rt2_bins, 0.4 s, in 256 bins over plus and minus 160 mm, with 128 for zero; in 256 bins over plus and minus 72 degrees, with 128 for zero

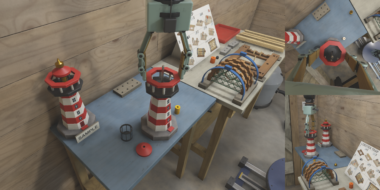R 716 583 275, 0 0 -100, -70 -71 0, 113. Camera 375 1061 664, 52 -57 -64, -74 -67 0

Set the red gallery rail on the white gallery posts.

0 128 128 124 128 128 128 126
